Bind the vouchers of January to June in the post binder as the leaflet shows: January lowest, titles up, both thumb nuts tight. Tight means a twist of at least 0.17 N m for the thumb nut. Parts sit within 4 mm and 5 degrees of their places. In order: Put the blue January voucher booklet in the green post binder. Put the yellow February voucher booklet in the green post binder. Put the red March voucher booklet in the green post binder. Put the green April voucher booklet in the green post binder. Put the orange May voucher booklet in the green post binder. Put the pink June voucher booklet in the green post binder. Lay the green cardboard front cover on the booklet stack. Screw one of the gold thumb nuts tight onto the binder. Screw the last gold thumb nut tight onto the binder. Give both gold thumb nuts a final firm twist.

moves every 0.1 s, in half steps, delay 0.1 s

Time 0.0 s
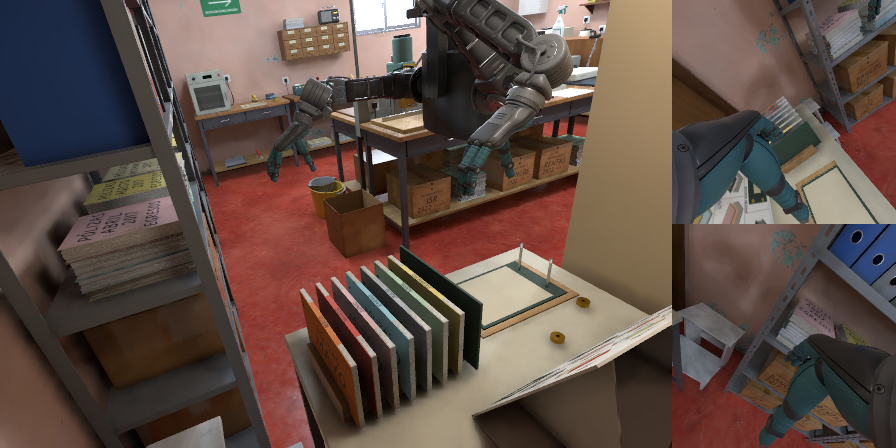C526 R459578504500600500407500464096t515488623i521606624m504606625r487607622e492540603 L564566418500600500593500537096t515512623i521394624m504394625r487393622e565481502

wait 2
Ri501500500r500489501
Ri502500500m501500500r500458494
Rm502500500r502436467
Rm502500500r503448447
Ri501500500r502476456
Rr501496478
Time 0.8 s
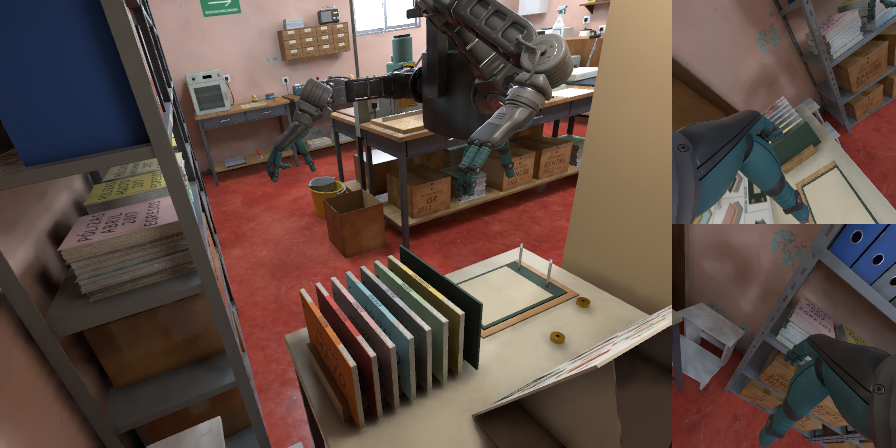C526 R459578504500600500407500464096t515488623i523606624m506606625r490540581e492540603 L564566418500600500593500537096t515512623i521394624m504394625r487393622e564481502

Rr500499493
Rt500501500i500499500m500499500r500500495 Lt500499500i500501500m500501500r500501500
R502508504498502494500t500512501i500485501m500488500 L504492486498502490500t500489501i500512501m500512500r500512500e506496500
R504518512496504486500i500485501 L512480466492506476500i500513501e498502496
R506540526490510470500t500514501i500487500m500488500 L520462438486510456500t500485501i500513501m500512500r500512500e470526494
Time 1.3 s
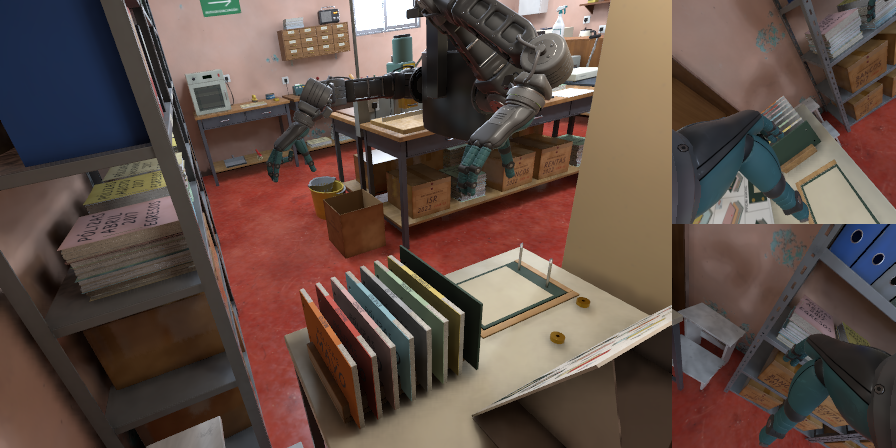C526 R459580504503600500406503465089t515494624i524597626m506600625r490540567e492542604 L565565416504600499593496536090t515506624i521402625m504400625r488400622e565481501

R510560540484514452500t500512500i500489500m500488500 L524444414478514436500t500487500i500512500m500512500r500512500
R512578554480518438500t500513500i500488500m500488500 L522428404474516420500t500487500i500512500m500512500r500512500
R514582560476522432500t500513500i500488500m500488500 L518416406472516414500t500488500i500510500m500512500r500512500
R516580564476526430500t500512500i500488500m500488500 L508410414470516410500t500489500i500510500m500512500r500512500
R516574570476528430500t500510500i500488500m500488500 L496404426470516410500t500495500i500503500m500501500r500506500
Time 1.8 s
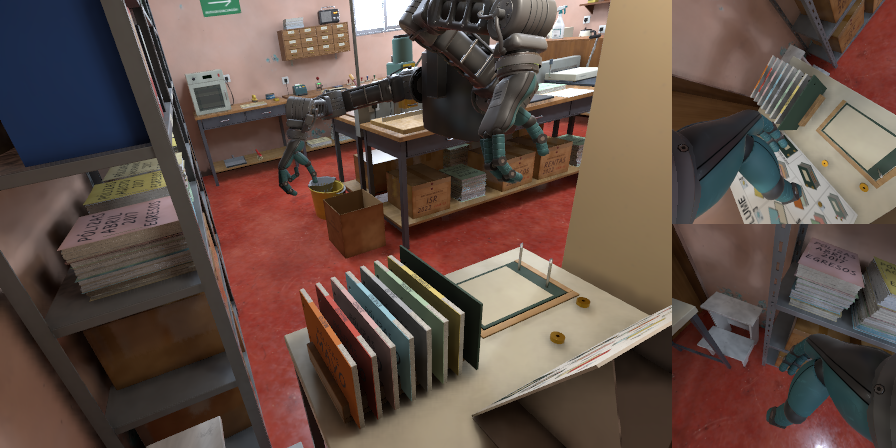C526 R464597516548585479413543476051t515513624i524578625m506582625r490540566e490559621 L573547393561576476579446530053t515487624i521420626m504419625r488418622e550498497

R512564576474530432500t500509500i500488500m500488500 L480402442470514410500t501483497i500510498m500504499r500505500
R510556580474532434500t500509500m500488500 L466400454468514410500t500501500i500502500m500501500
R506548586474534434500t500510500i500495500m500493500 L450400468468514408500t501488498i500509499m500507499e454622488
R502540590474536436500t500506500i500496500m500494500 L438400480470514408500t499505501i500498501m500503500e460650476
R498530596474538438500t500504500 L426406492472514406500e474660468
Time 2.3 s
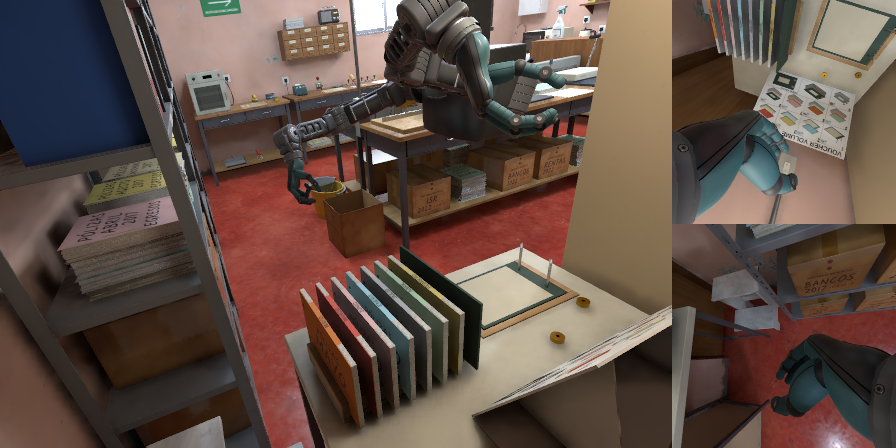C526 R468610535575537445446582482022t515528625i524564625m506565626r490540566e498577645 L566518380589501455523413544033t516475623i521429625m504425625r488425622e538526492

R494520602474540440500t500503499m500497499 L416410502474514404500
R488514606474544442500t501514496i499493498m500493497r500500497 L408418514476510404500e512642462
R484504610474546444500t500505499i500497499m500497499r500500499 L402424526478508404500e526644448
R480494610474546446500t501510497i499495498m500495498r500500498 L394434536480502402500e536626450
R476484608472546448500t499494502i501504501m500503502r500500502 L392438550482496404500e532590470
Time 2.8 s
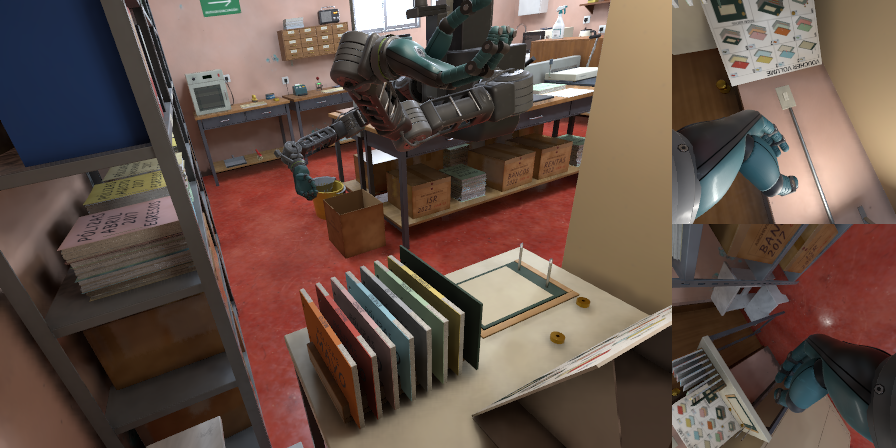C526 R465611561552485416485595474005t516538622i523558624m506559624r490540565e514584671 L542493383552427455459433561039t515480624i521426626m504426625r488425622e541560482

R470476602472548450500 L388450562484490404500e528578488
R466466596472550450500 L388456574484484404500e524568500
R464460582470552452500 L388468584482478404500
R462454564470552454500 L390476592480472408500
R460456544468552454500 L392486602478464412500
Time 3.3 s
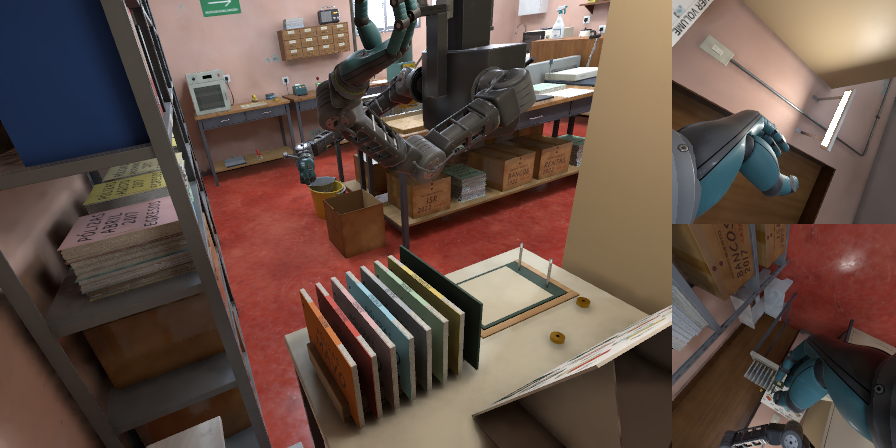C526 R455602586497451413509587451014t515532624i524561625m506561625r490540566e529579689 L509481402481407469419497558039t515480624i521426626m504426625r488425622e547577482

R460458524468552452500 L396494610474460416500
R464466508468552452500 L402508620472456420500
R470472498468550452500 L412518628468450424500
R476482492468548448500 L420530636462448430500
R482486486468548446500 L428538642458446434500
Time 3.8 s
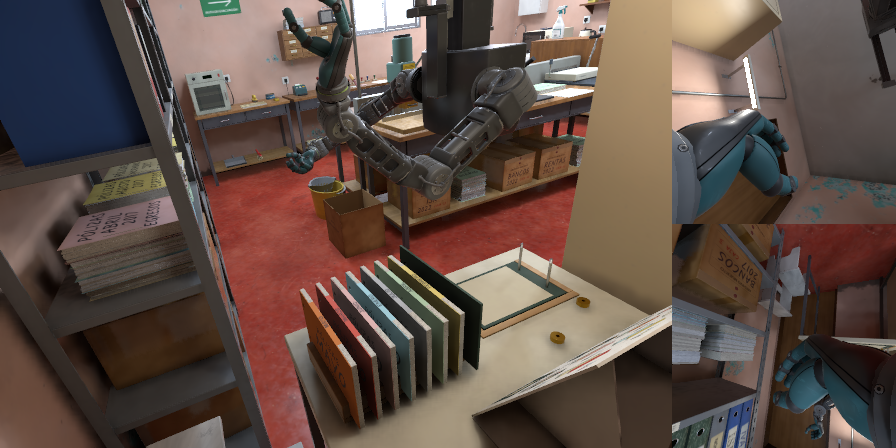C526 R443592591439445444512564424014t515532624i524561625m506561625r490540566e539583692 L481484432432433470427566517039t515480624i521426626m504426625r488425622e554591487

R490494484470544442500 L441546648456444438500
R498500486472540440500 L453552652452442444500
R508504488474536438500 L467560654448442450500
R518508490474534436500e526566450 L479566656444444454500
R528512494476528432500e518552456 L495570652442444456500
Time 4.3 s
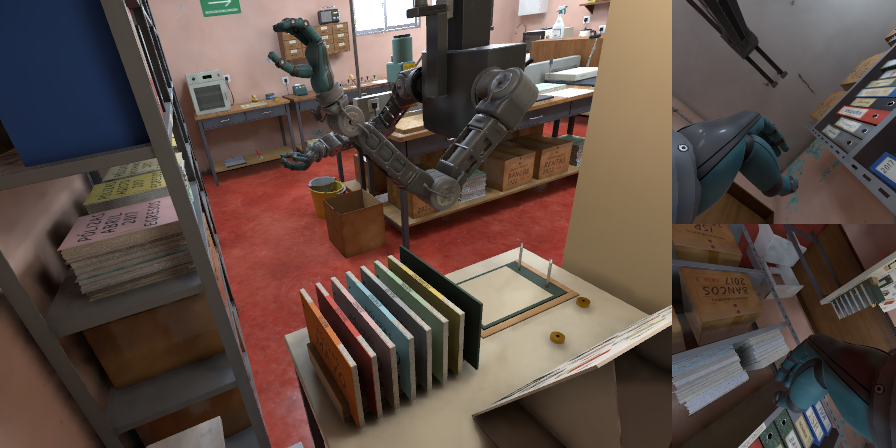C526 R441593589403480485507536407014t515532624i524561625m506561625r490540566e547600682 L467499471422456455477587456039t515480624i521426626m504426625r488425622e563605497

R536516500478522430500 L509574650440446460500
R544518508480518430500 L520580646438448464500
R550522516482514428500 L528586642434450466500
R556520522484508428500 L536592634432452468500
R562516530484504428500e492474526 L540598628430454468500e556526480
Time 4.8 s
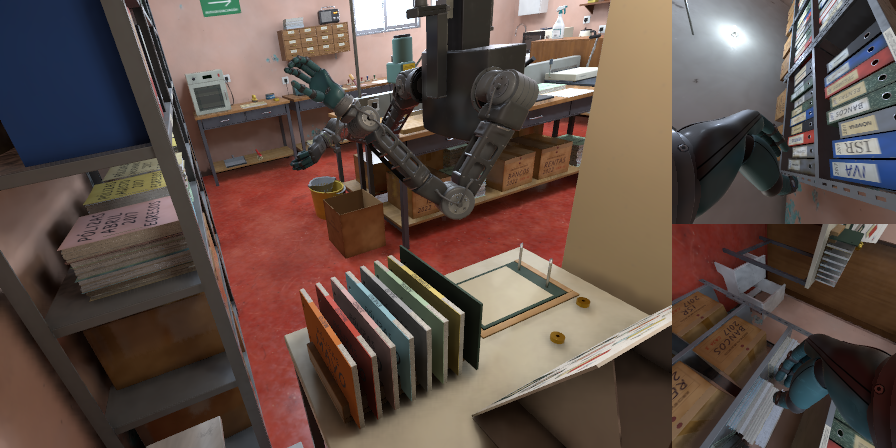C526 R452600591409541500506513401014t515532624i524561625m506561625r490540566e547602680 L471521509432452445533547418039t515480624i521426626m504426625r488425622e578616500

R570508540486502428500e502472530 L540606622426456468500e548516468
R578498548486498426500e506470532 L542612614424458466500e526496436
R584482554486494428500e510470532 L544620604422460466500e514488434
R588466558488490430500e514476526 L544628594420464468500
R592450564488488436500 L544636590416468468500
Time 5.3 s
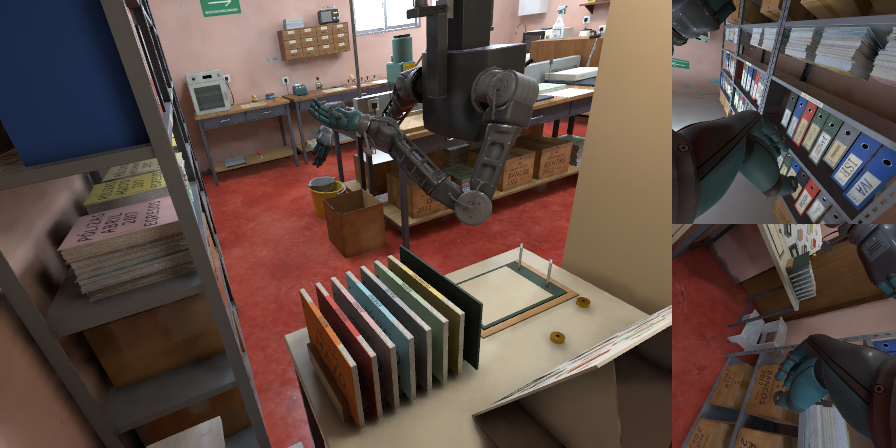C526 R474601602452587491510495401014t515532624i524561625m506561625r490540566e549596688 L483550539435436459568476431039t515480624i521426626m504426625r488425622e586617489

R590438568490484442500 L548640584414470468500
R584434564492482450500 L554638576412474470500
R576432558492482458500 L556632568414478472500
R562442546494484468500 L550610554428484478500
R542460534498488478500 L542582540446488484500
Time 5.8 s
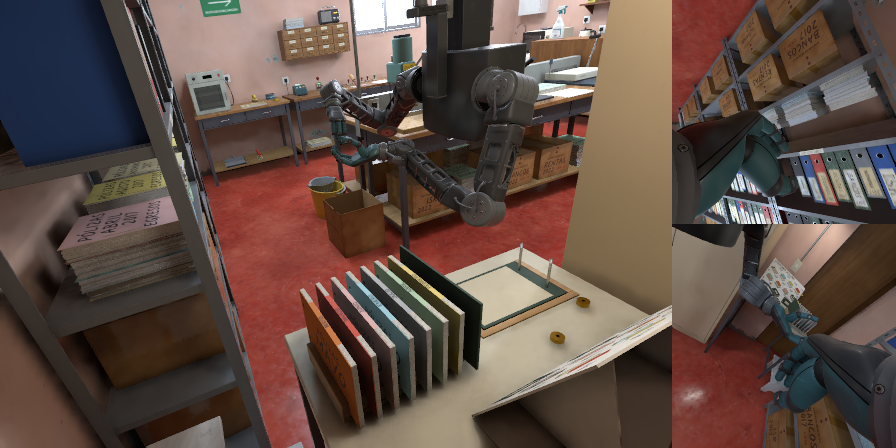C526 R498585617497598479519480404014t515532624i524561625m506561625r490540566e552593690 L497586561424436494565424489039t515480624i521426626m504426625r488425622e593620491

R520478518500494488500 L524548522468494490500
R504490506 L508520510486498496500
hold
R498500500
hold
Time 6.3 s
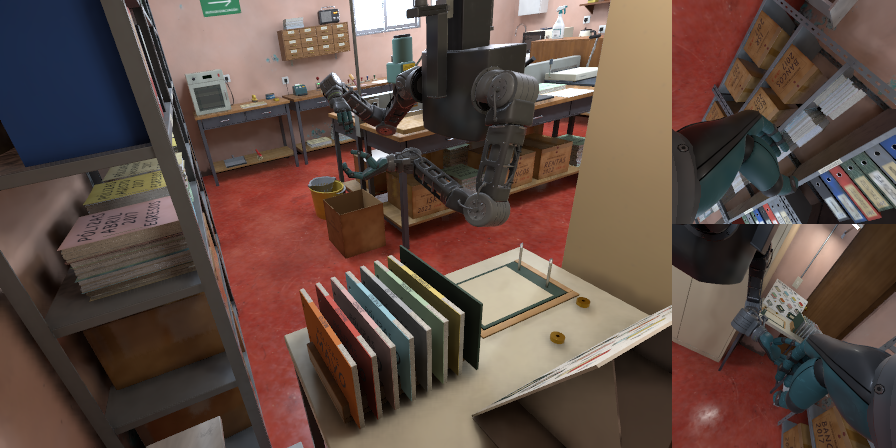C526 R503580621505598478521478405014t515532624i524561625m506561625r490540566e551592691 L501595565420440504560421508039t515480624i521426626m504426625r488425622e595621492

hold
hold
B501500504
B502500509
L500500498 B503500516
B504500522
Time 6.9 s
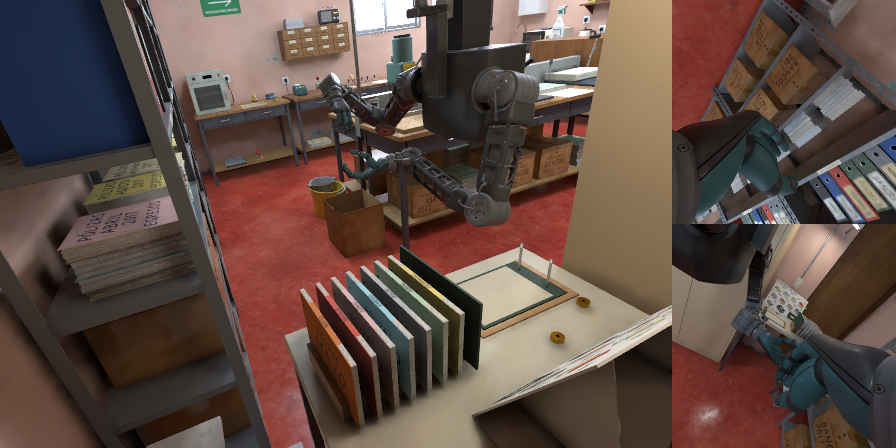C526 R501580619505598479523478405014t515532624i524561625m506561625r490540566e548592690 L501594563420440503560421508039t515480624i521426626m504426625r488425622e596621492

B505500529
L500500500 B507500535
B508499541
B510499547
B511499552
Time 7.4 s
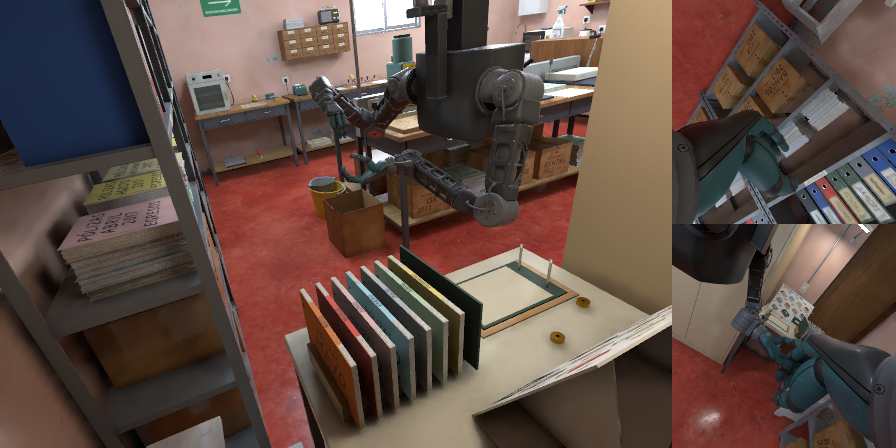C526 R493580605508598479534478409014t515532624i524561625m506561625r490540566e529592680 L500594550420440493559421516039t515480624i521426626m504426625r488425622e604621491

B513498557
B514497562
B515496566
R500500500 B517495570
B518494574
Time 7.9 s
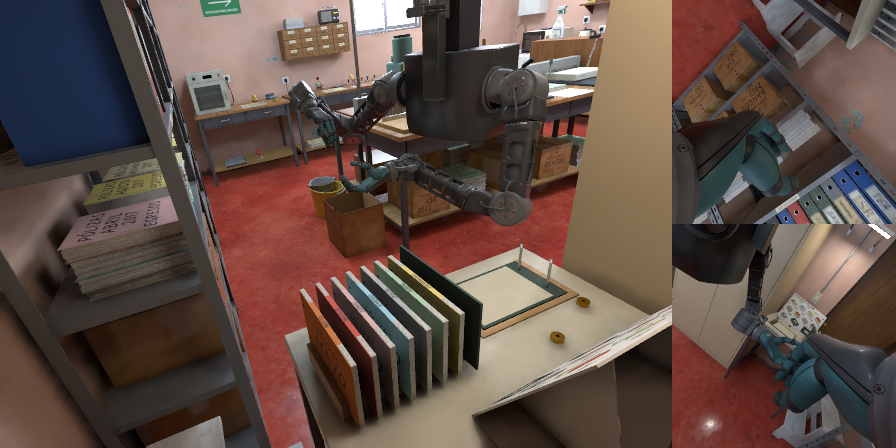C526 R482580579512598482553478418014t515532624i524561625m506561625r490540566e499592659 L500594526424440476554421528039t515480624i521426626m504426625r488425622e615621491

B519493578
B520491581
B520489583
B520487585
B520485587
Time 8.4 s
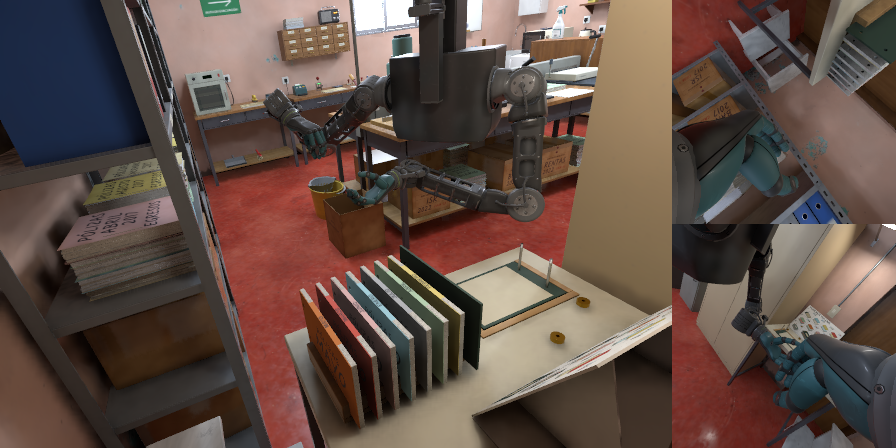C526 R474580542517598486575478437014t515532624i524561625m506561625r490540566e466592624 L506594497434440455543421543039t515480624i521426626m504426625r488425622e626621498

B520484588
B519483588
B518481588
B516480588
B515480588
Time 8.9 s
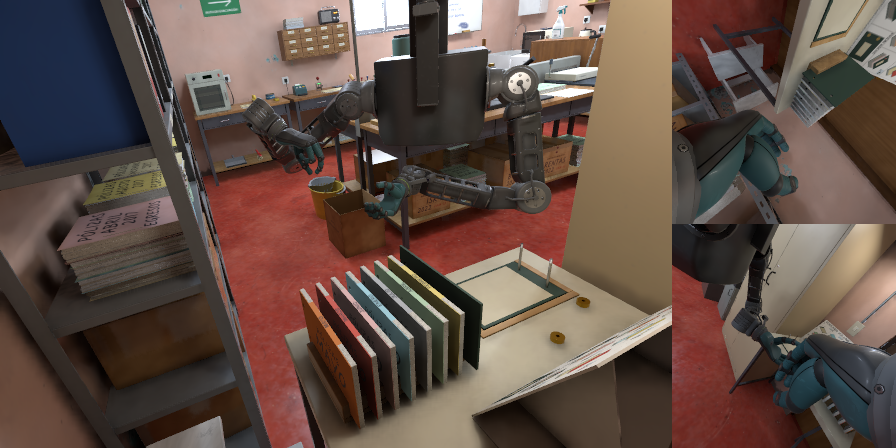C526 R474580505521598492591478464014t515532624i524561625m506561625r490540566e441592580 L519594472452440436528421554039t515480624i521426626m504426625r488425622e633621511

B513479586
B511479584
B510479582
B509480580
B506481576
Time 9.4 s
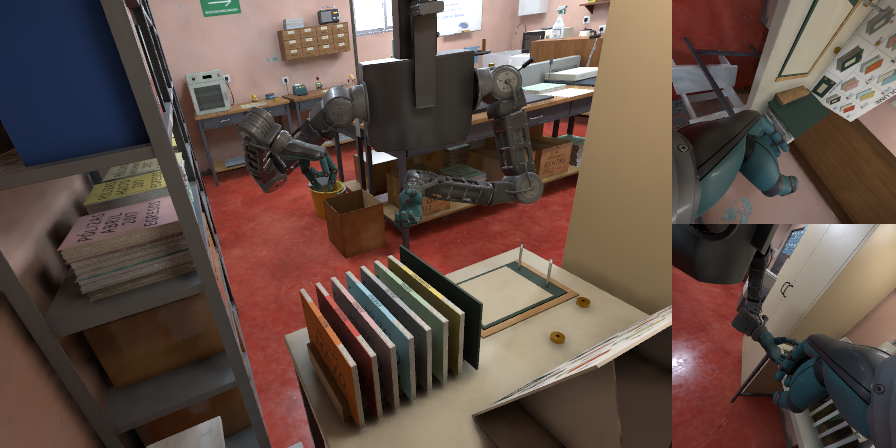C526 R484580474522598499597478494014t515532624i524561625m506561625r490540566e429592536 L537594457473440425510421560039t515480624i521426626m504426625r488425622e633621528

B504482572
R500500504500500498500 B504483568
B503484565
B501486560
B500487555
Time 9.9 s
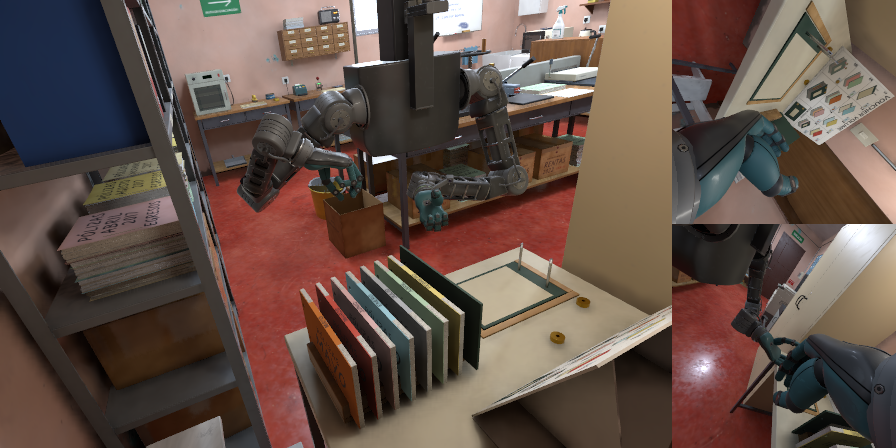C526 R500580453522597505595477521014t515532624i524561625m506561625r490540566e430592503 L555594451495440420493421560039t515480624i521426626m504426625r488425622e629621545

B500489549
B500490543
B500492537
B500494532
B499495526
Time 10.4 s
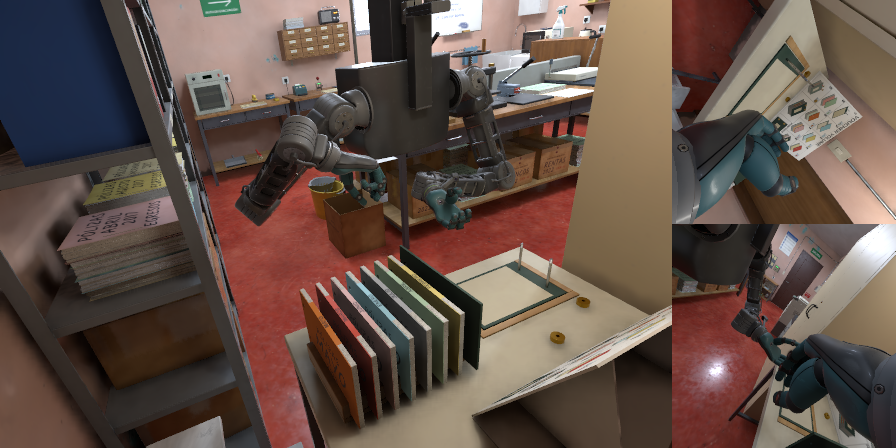C526 R510580446521597508591477534014t515532624i524561625m506561625r490540566e434592484 L565594452506440420485421559039t515480624i521426626m504426625r488425622e625621556

B499496519
B500497513
hold
hold
hold
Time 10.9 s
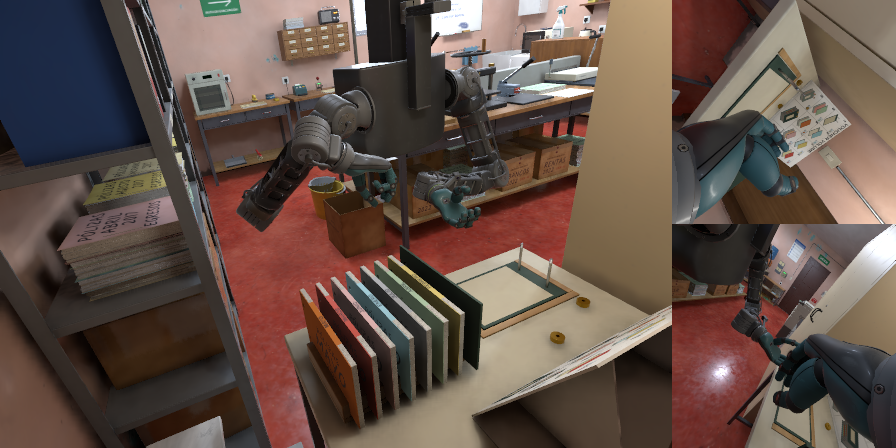C526 R514580444521597509589477538014t515532624i524561625m506561625r490540566e436593479 L569594452511440421481421558039t515480624i521426626m504426625r488425622e623621558

hold
hold
R512500492502494498500
R530500486504486494500
R554500472506474490500
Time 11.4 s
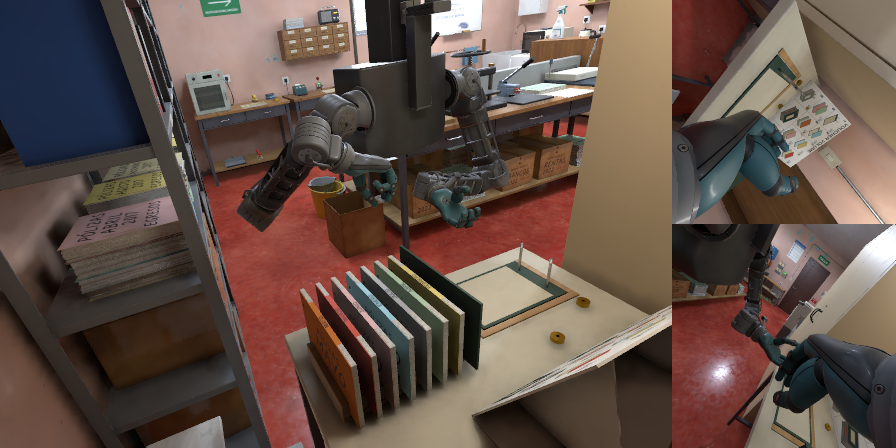C526 R516580443522597511588476541014t515532624i524561625m506561625r490540566e436591476 L569594453511440421482421558039t515480624i521426626m504426625r488425622e623621558

R570500460508466488500
R572504450508466490500
R564510446506470494500
R556514438506476496500
R544520420504482502500
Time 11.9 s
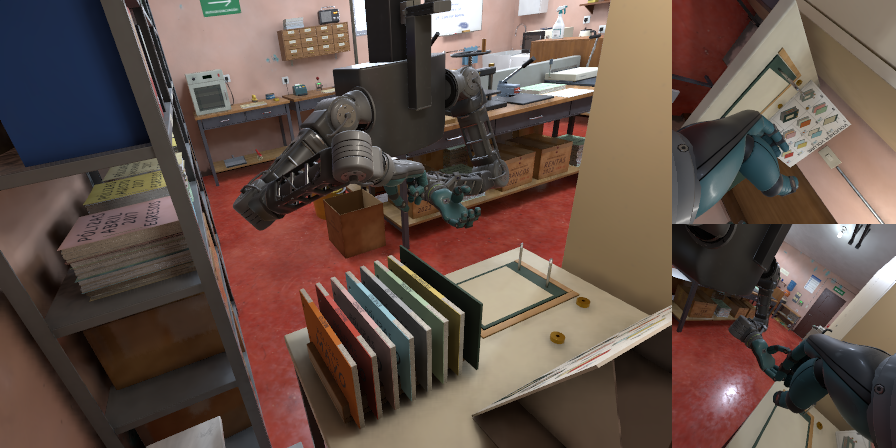C526 R532582432524594524572467561014t515532624i524561625m506561625r490540566e447581454 L569594453511440421482421558039t515480624i521426626m504426625r488425622e623621558

R526526404502490506500
R498526396500502508500e544478458
R468524396496512508500e514468474
R440518400492518508500e496470486
R426514404492522506500e488474494
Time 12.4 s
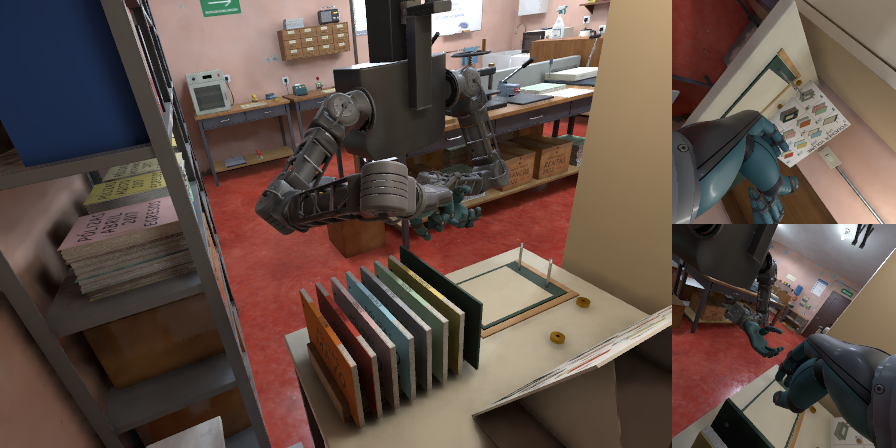C526 R532588407519595525573469561014t515532624i524561625m506561625r490540566e458577443 L569594453511440421482421558039t515480624i521426626m504426625r488425622e623621558

R414512408492526504500
R406508416490526504500
R406504428490526504500
R416502442490522502500
R438502460492516502500
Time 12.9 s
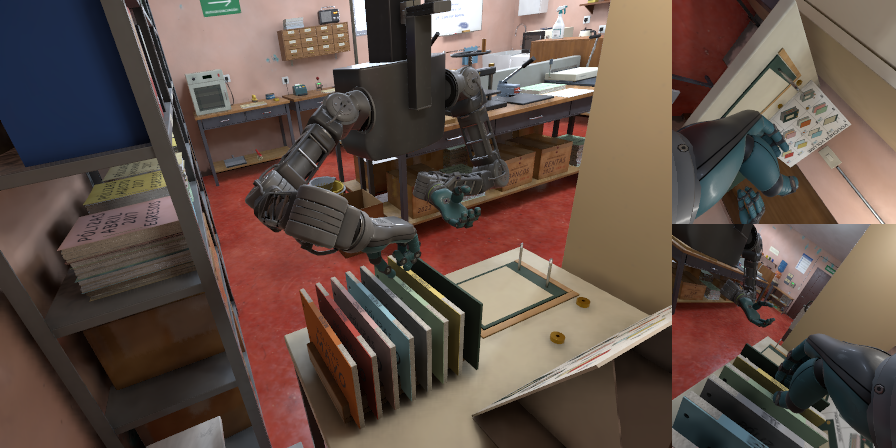C526 R508590383520597513586476544014t515532624i524561625m506561625r490540566e453571444 L569594453511440421482421558039t515480624i521426626m504426625r488425622e623621558

R462500476494510502500
R484500488
R494500496
R500500500500500500500
hold
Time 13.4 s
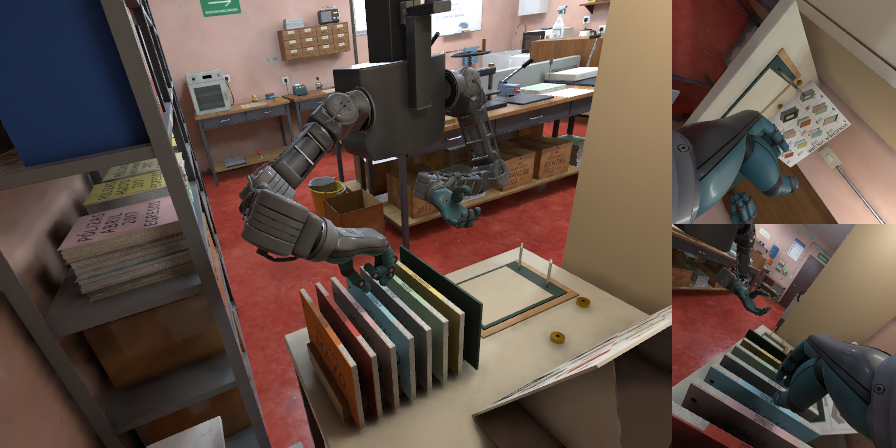C526 R502590380520597509588478541014t515532624i524561625m506561625r490540566e451570444 L569594453511440421482421558039t515480624i521426626m504426625r488425622e623621558

R500502500
R500506500
R500512500
R500520498
R500528498500502498500
R502532496
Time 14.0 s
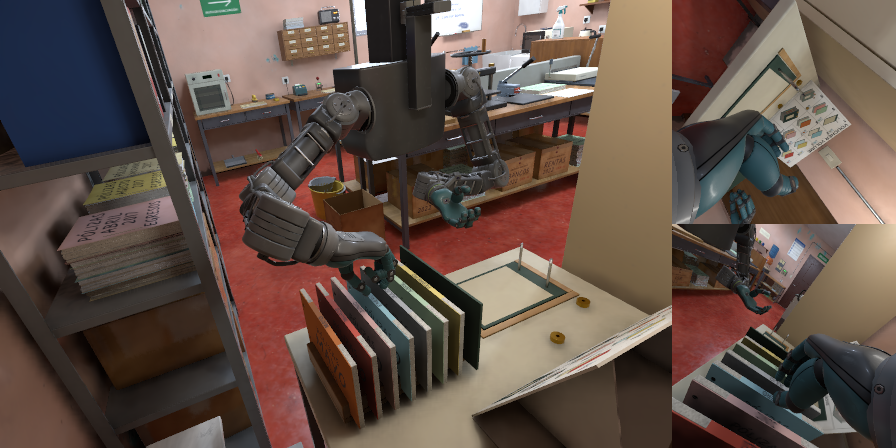C526 R502593379520597509588478541014t515532624i524561625m506561625r490540566e451571445 L569594453511440421482421558039t515480624i521426626m504426625r488425622e623621558

R502532496
R500528498502500500500
R500526498
R500520500
R500516500
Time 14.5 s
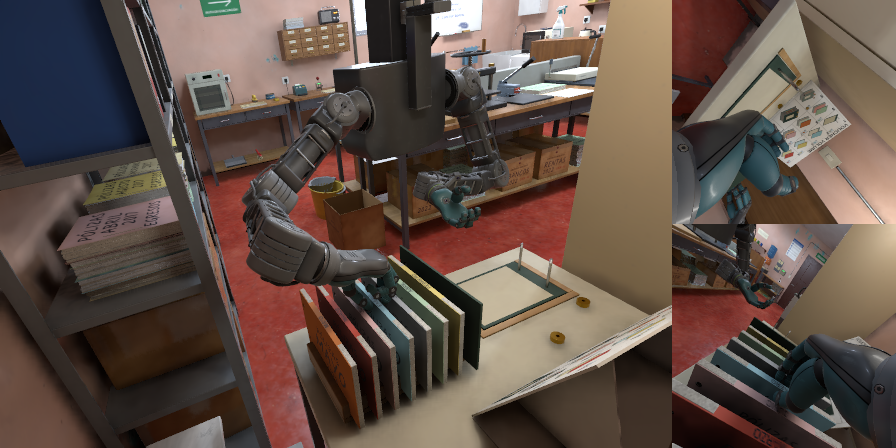C526 R503601379521597510589476540014t515532624i524561625m506561625r490540566e452573445 L569594453511440421482421558039t515480624i521426626m504426625r488425622e623621558

R498510500
R500508500
Rt500498501m501501500
Rt500497501
Rt500496501
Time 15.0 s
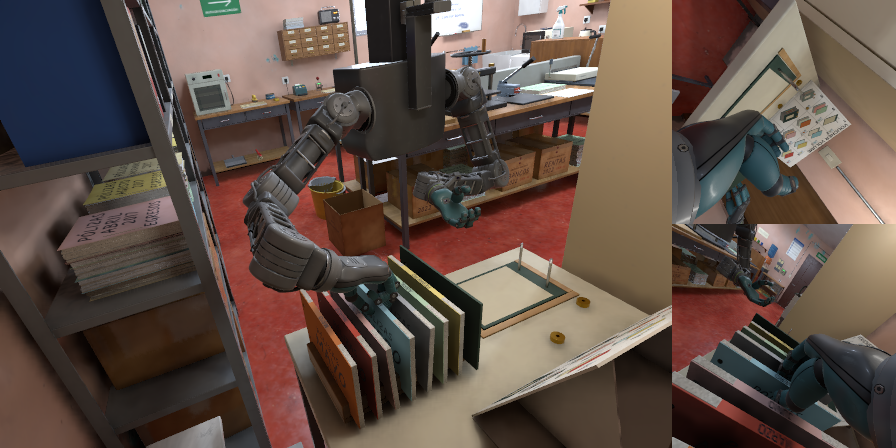C526 R503603379521597510589477540013t515534624i524561625m507561625r490540566e452574445 L569594453511440421482421558039t515480624i521426626m504426625r488425622e623621558

Rm500501500
Rt500504500i500495500m500495500
Rt500505500 L498500500
Rt500505500i500495500m500495500 L496498500500498500500
Rt500502499i499499499m499499499 L496498498
R500500500t502513495i498494498m499494497r500500498 L496500498500498500500
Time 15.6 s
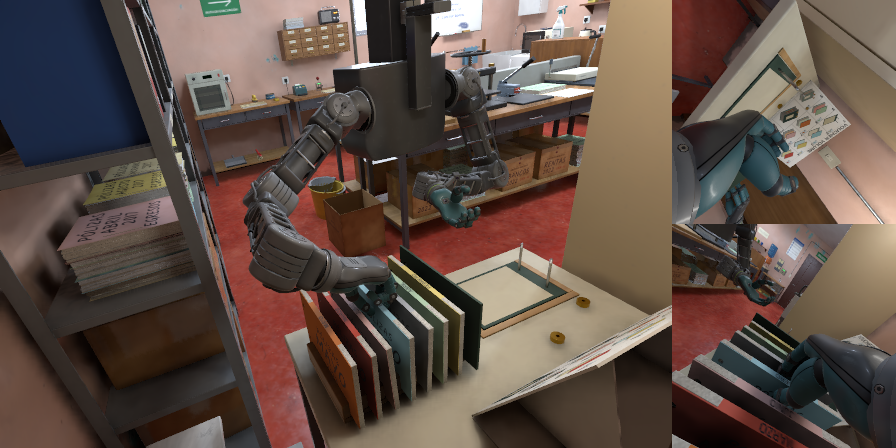C526 R502603379521597510589477540008t515535625i524558626m507558626r490540566e452574445 L569594452511440421481421558039t515480624i521426626m504426625r488425622e622621558

Rt503524489i497489495m499489494r500500497 L498500498500498500500
Rt504529486i497486494m499486493 L496498500500496500500
Rt504527488i498486494r500500497 L496498498
Rr500500497 L494498498500496500500
R500492500 L494498496500496500500
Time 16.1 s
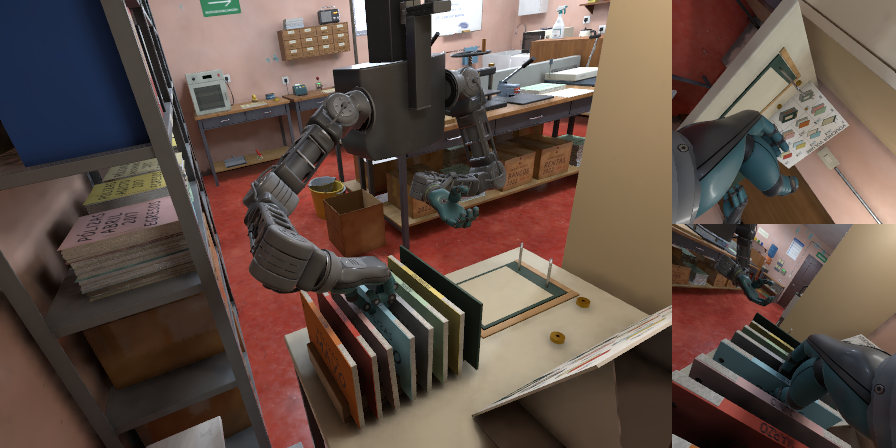C526 R503603379521597510589477540005t515538624i524557625m506557625r490540562e452574445 L568594452513440421479421557039t515480624i521426626m504426625r488425622e620621557

R500482500t503527488r500500497 L492498496500494500500
R500464500498500504500 L492498496500494500500
R500444500494500508500r500501497e492474492 L490496496500494500500
R502418500492500516500e492460490 L490496496500494500500
R502402500492500520500 L490496496500494500500
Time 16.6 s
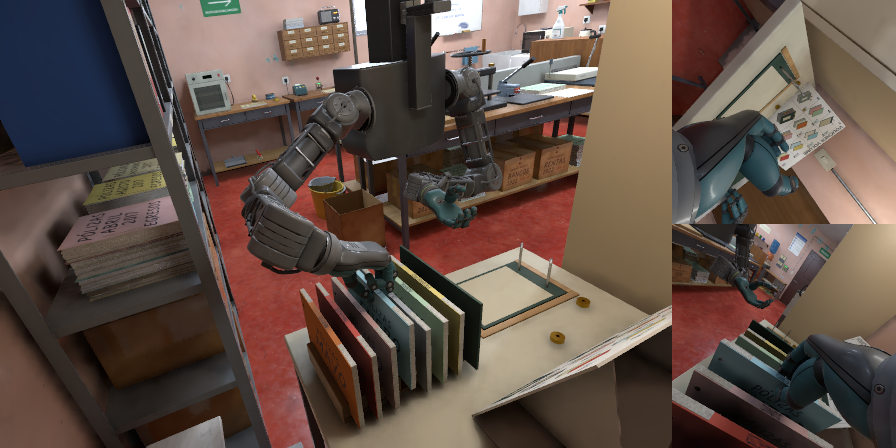C526 R503592379515599507590484541004t515538624i524557625m506557625r490541558e451569444 L565593451517440422476421556039t515480624i521426626m504426625r488425622e615622555

R502388500492500516500r500501498e506450480 L492496496500494500500
R506388502494502512500e504442480 L492498496500494500500
R512396504498506510500e508446482 L492498496500494500500
R522414510504514508500r500501499e508456486 L490498496500494500500
R544440520508524512500e502466494 L492496496500494500500
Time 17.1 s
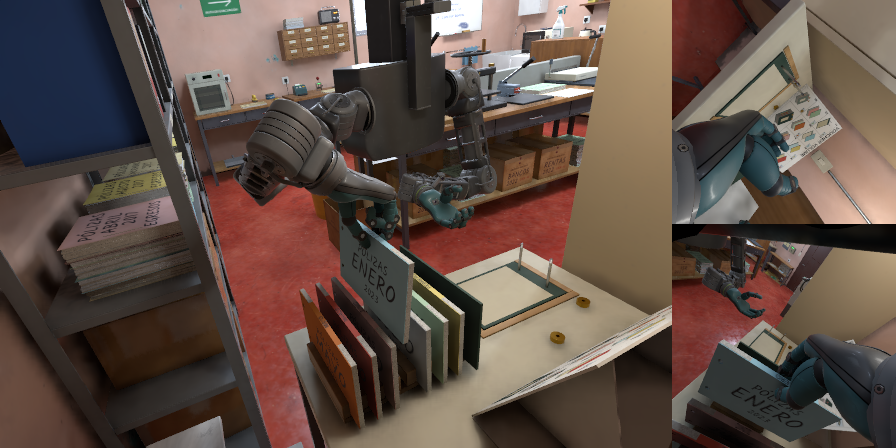C526 R505565380503600504593496537004t515538624i524557625m506557625r490542556e453556440 L563592450522440423473421555039t515480624i521426626m504426625r488425622e610622553

R562464530510534518500e502484498 L492496496500494500500
R574482536510542522500 L492498496502494500500
R582490536512548522500 L492496496500494500500
R584494538512550524500 L494498498500494500500
R584494538512548524500 L494498498
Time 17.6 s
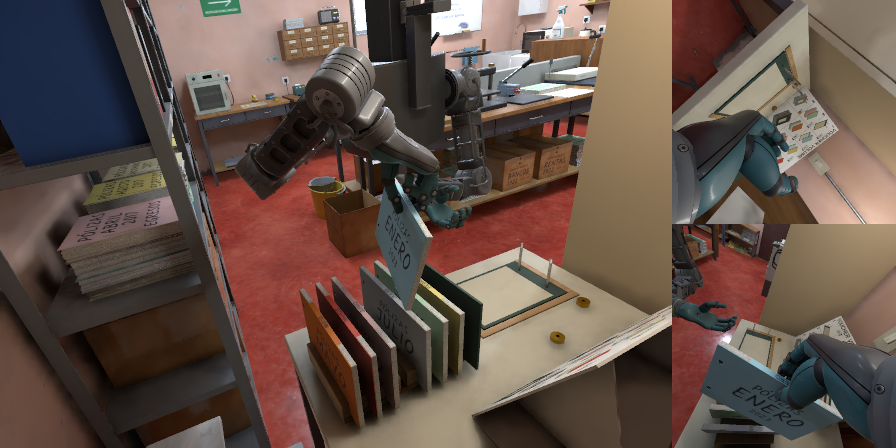C526 R523560389487598516599513500004t515538624i524557625m506557625r490543556e456554437 L561592449526440425470421553039t515480624i521426626m504426625r488425622e605622551

R582492538512548524500 L496500498500498500500
R582492536512550524500 L498498498500498500500
R582492536512550524500e552484476 L498498498e500498488
R582494538512548524500e552472478 L496498498500498500500e504496482
R580494538512548524500e552460480 L496498498500498500500e506494478
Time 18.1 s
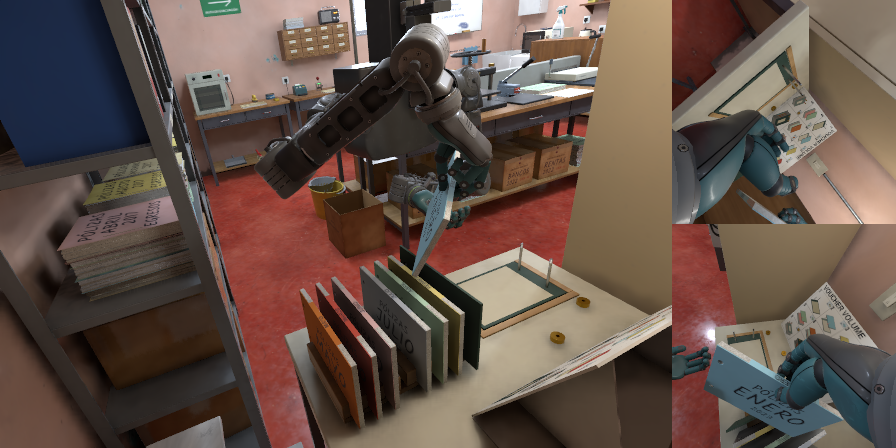C526 R544558400476591534585537462004t514537624i524556625m506557625r490543556e469551431 L561591449527440425469421552039t515480624i521426626m504426625r488425622e604621548

R580494536512548524500e552450484 L496498498e506492480
R580494536514550524500e558448486 L500496494e510492478
R578494536512548524500e562446490 L504492488e512488474
R574494536512546522500e562446494 L508484480e516482464
R564494530510540520500e556450498 L508478474e520476456
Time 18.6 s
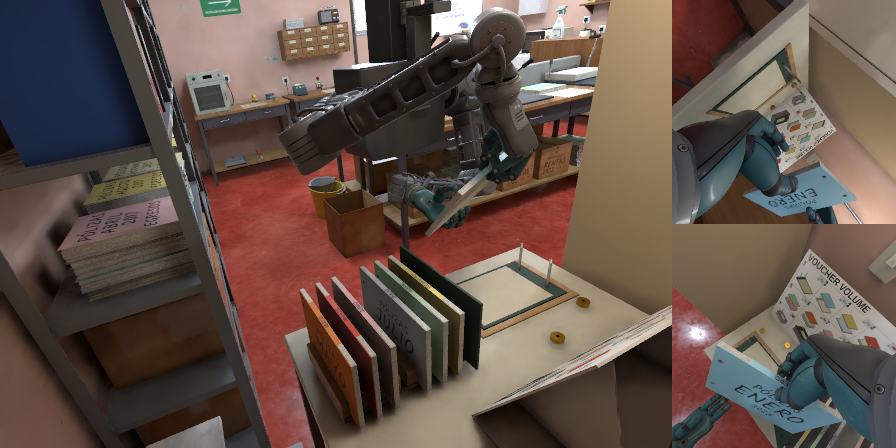C526 R565556410477580555552558437004t514537624i524556624m506557624r490543556e484537428 L561589447528440425468421552039t515480624i521426626m504426625r488425622e607618542

R546496520508530514500e542464500 L510476470e522474450
R528498512504518508500e528478502 L510478472e522474454
R512498506502508504500e512490500 L506484480e518478464
R504498502 L502490488e512484478
Le506492490
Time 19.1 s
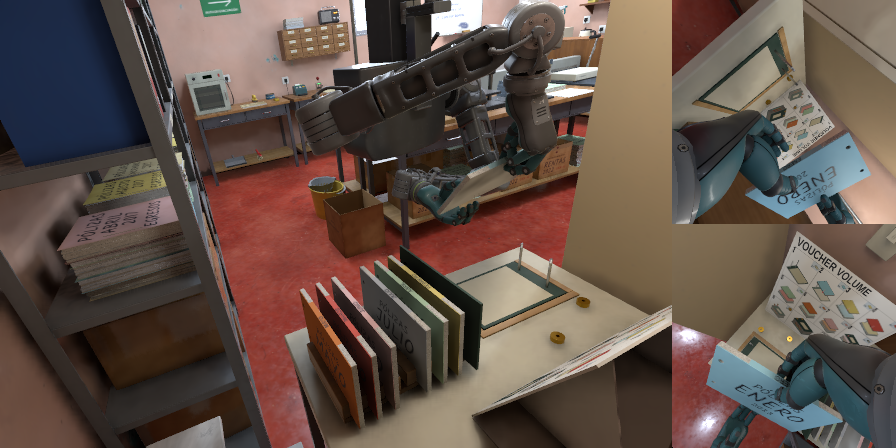C526 R572556414479577561537564432004t514537624i524556624m506557624r490543556e491532428 L563584440528440425468421552039t515480624i521426626m504426625r488425622e612613532

hold
hold
R500500500 L502500496t500498500i500503500m500502500r500503500e504494492
L506498490498498498500t500495500i500506500m500504500r500505500e508488484
L508496482496496496500r500505500e510482478
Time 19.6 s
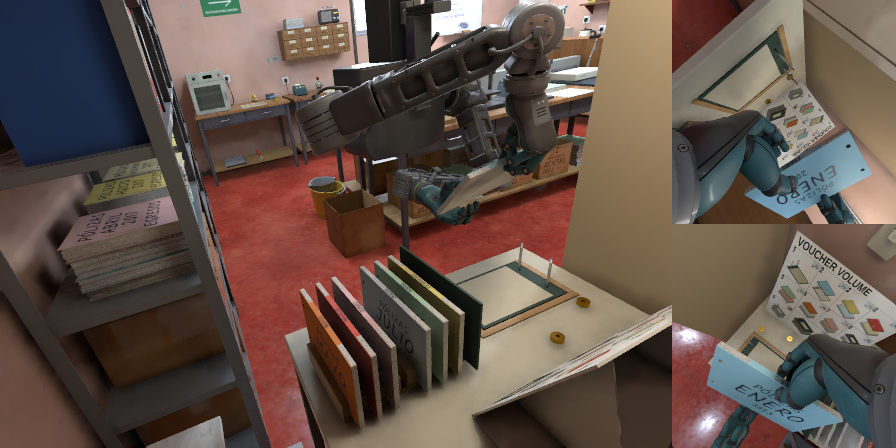C526 R572556414479577561537564433004t514537624i524556624m506557624r490543556e491532428 L564584440528439426468421552036t515478624i521428626m504428625r488427622e613611530

L510496476496496496500t500496500i500505499m500504500r500505500e508480474
L510492476496496498500t500496500m500504500r500504500e508480474
L510490478t500498499i500503499m500500501e510480476
L506490484t501489497i500507498m500502499e510480478
L504494488t500496499i500501500m500501500e510482482
